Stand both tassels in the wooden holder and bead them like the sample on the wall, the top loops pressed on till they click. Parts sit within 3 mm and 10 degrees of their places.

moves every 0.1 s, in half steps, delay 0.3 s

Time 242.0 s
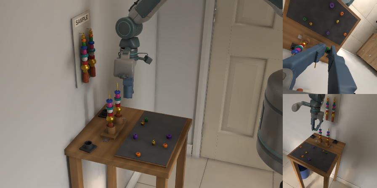C527 R487651553500599486494486401013e556526541

R469490512502492502500
R482496507502494502500
R490498503500498502500
R496498504
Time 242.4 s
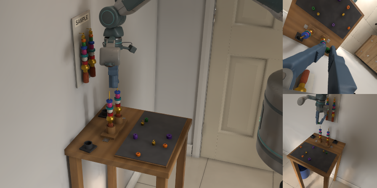C527 R475646558501599486501486401013e553533543

hold
hold
R502498500
hold
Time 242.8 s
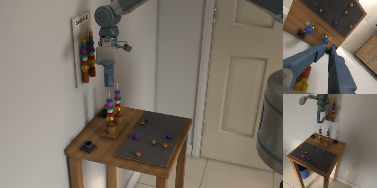C527 R472646558500599486502486401013e552535543

hold
hold
R504508498
R504518498
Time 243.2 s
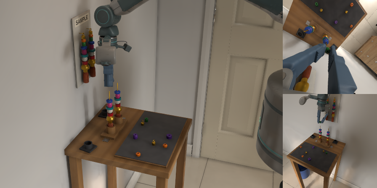C527 R472646559500599486502486401013e552535543

R504522498
R504518500
R504518500
R504520502
R502522502
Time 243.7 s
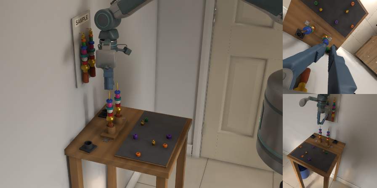C527 R472650558500599486502486401013e551537543

R502524500
R504524500
R504520500
R504516500
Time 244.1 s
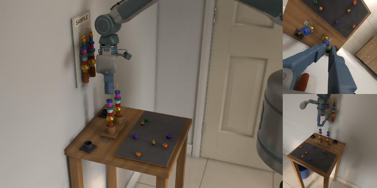C527 R472655558500599486502486401013e550541544

R502510500
hold
hold
hold
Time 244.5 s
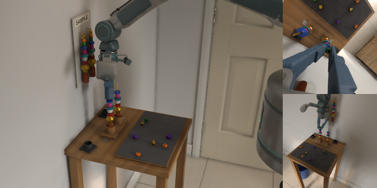C527 R472659558500599486502486401013e549543544

hold
hold
R504496502
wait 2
R504498500
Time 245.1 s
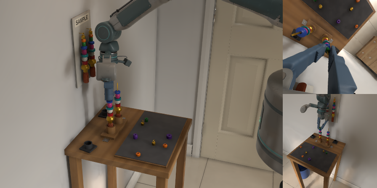C527 R472660558500599486502486401013e549543544

hold
R504498500500500500510
R504496500500500500506
hold
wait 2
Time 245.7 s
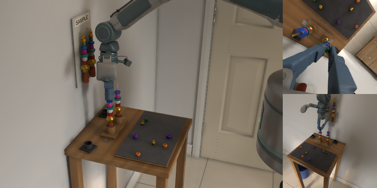C527 R472660558500599486502486401015e549543544

R508496498
R516494497
R532492498
R550494503
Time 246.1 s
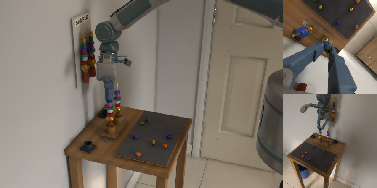C527 R472660558500599486502486401019e549543544

R567504513
R579516526500498500500
R578532540500490500500
R572542548500480500500
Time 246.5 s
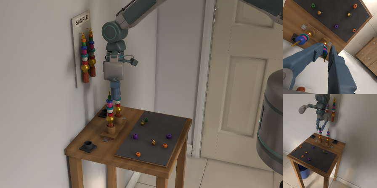C527 R482660559500599486502486401019e552535545

R563552551500472498500
R557556551500466498500
R553560551500464498500
R550562549502464500500
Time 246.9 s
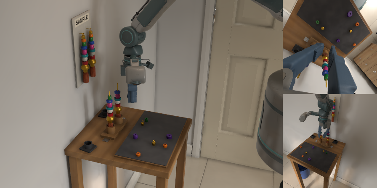C527 R496667567501599486513486402019e555533550

R538560542502462500500
R528554532502462500500
R519544521502468500500
R513532511502474500500
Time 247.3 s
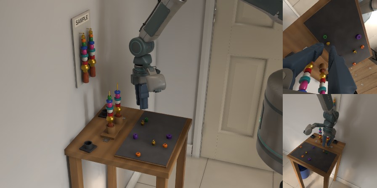C527 R507682578506599487542486410019e555543560

R506518504500484500500
R504512500
hold
R502500500502500500500
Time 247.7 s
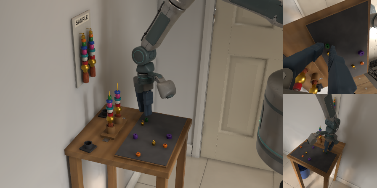C527 R510690581508599488558486420019e554548562

R502498500
hold
hold
hold
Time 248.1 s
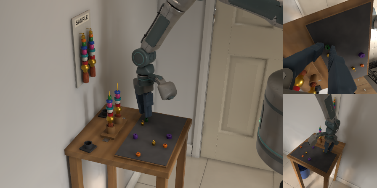C527 R510691581508599489559486420019e554550562

hold
hold
R500498498
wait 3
R502506496
R502516492
R502524492
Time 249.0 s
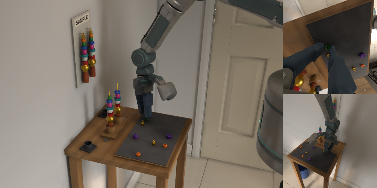C527 R510691581508599489559486420019e554550562

R502524494
R502518498
R502512498
R502506500
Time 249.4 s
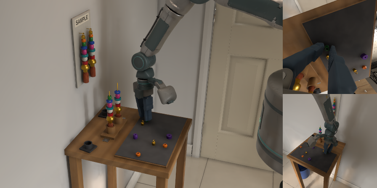C527 R510696580508599489559486420019e553552562

R502502500
hold
R502500500500500500491
hold
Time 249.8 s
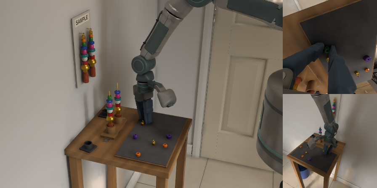C527 R510698580508599489559486420019e552555562

hold
hold
hold
R502492500500500500496
R502480500500500500504
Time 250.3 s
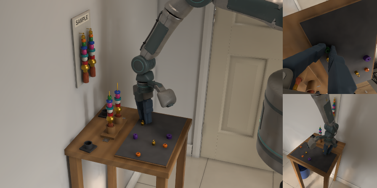C527 R510698580509599489559486420014e552555562

R502462498
R504446498500502500500
R502428498500510500500
R500414496500518500500
R494408496498522500500
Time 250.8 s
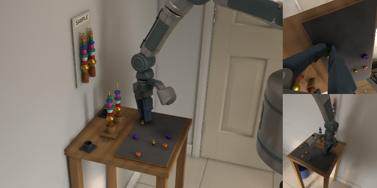C527 R510695580508599489559486420014e553552561

R486408495498524500500
R474412495500524500500
R466414494500522500500
R458418494500522500500
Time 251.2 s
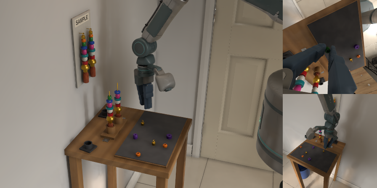C527 R509675579506599488547486413014e558535559

R452424496498524500500
R442432495498524500500
R434440495500522500500
R434454495500522500500
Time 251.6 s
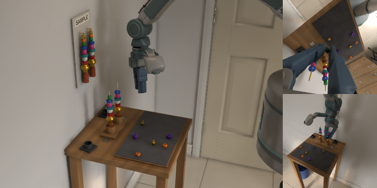C527 R500658578504599487532486406014e560528555

R440468497500522502500
R452484498500524502500
R466490498500522502500
R478496499500514502500
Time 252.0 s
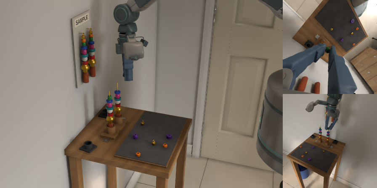C527 R486647578503599486515486402014e557532553

R488496499
R496498500
R500498500
R502498500
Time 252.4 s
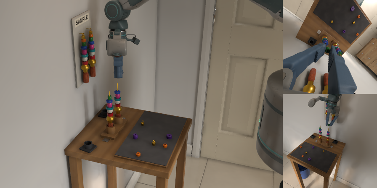C527 R479646578501599486502486401014e556535553

hold
hold
hold
hold
hold
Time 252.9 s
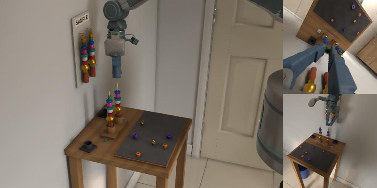C527 R478646578500599486502486401014e555536553

R502508498
R500520498
R500524498
R502518498
R504518498
R504522500
R502524500
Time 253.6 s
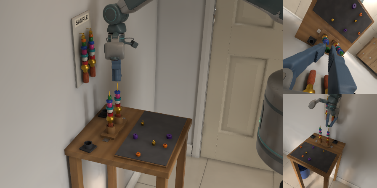C527 R478650577501599486502486401014e554538553

R502522500
R502522500
R504522500
R502516500
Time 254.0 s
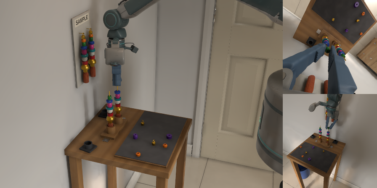C527 R478655577500599486502486401014e553542554

R502510500
hold
hold
hold
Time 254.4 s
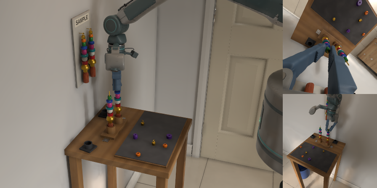C527 R478660577500599486502486401014e552544554

R504498500500500500510
R504498500500500500505
hold
R502496498
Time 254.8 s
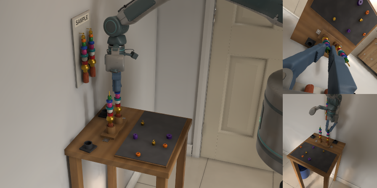C527 R478660577500599486502486401014e552544554

hold
hold
hold
R508496498
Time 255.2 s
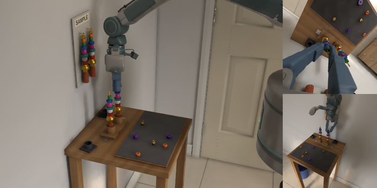C527 R478660577500599486502486401019e552544554

R518496497
R534492498
R548492496
R565500485
R578512470
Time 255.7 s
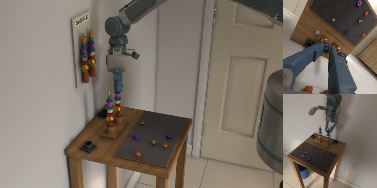C527 R481660577500599486502486401019e553541554

R581524450498500500500
R580532434496500500500
R574538428
R570542426494500498500
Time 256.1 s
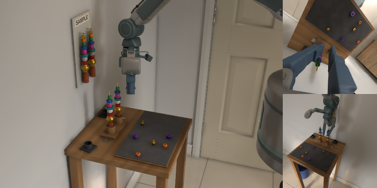C527 R496663570500599486502486401019e558530552

R566546423
R564550423494500500500
R560552423494500500500
R556554427494500500500
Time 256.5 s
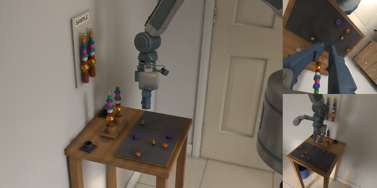C527 R509670556500599483502483402019e558527549

R545550440494500500500
R534544456494500500500
R524536469494500500500
R515528481494500500500
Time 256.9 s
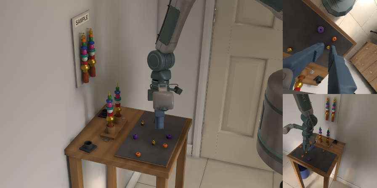C527 R522683539501598479502479402019e554531543

R509518490
R504510496
R504506500
hold
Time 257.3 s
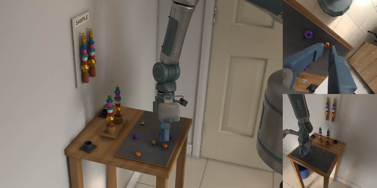C527 R525690535501597476502476403019e551535542

R502498500
hold
hold
hold
R504508498
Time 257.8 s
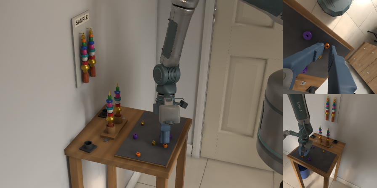C527 R525691534501597476502476403019e551537542

R506518496
R506524494
R504524494
R502518498
R502512500
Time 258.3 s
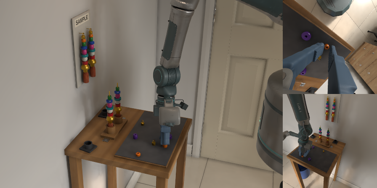C527 R526694534501597476502476403019e549540542

R502506500500500502500
R502502500
R504502500500500500492
R504502500500500500500
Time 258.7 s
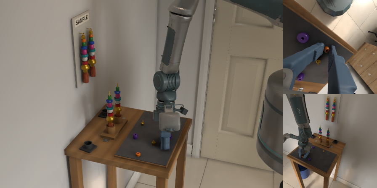C527 R526698533501597476502476403019e548543542

hold
hold
hold
hold
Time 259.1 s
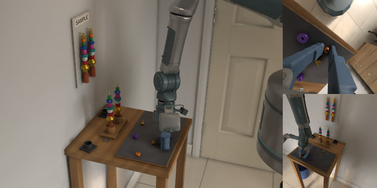C527 R526698533501597476502476403015e548543542

R502498500
R504490500500500500507
R504474500
R504456500
R494438504
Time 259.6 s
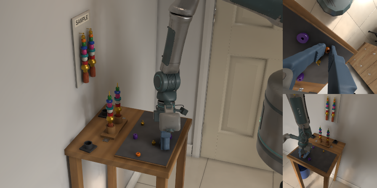C527 R526698533501597476502476403014e548542542

R477422511
R461416520
R447422527
R438428531
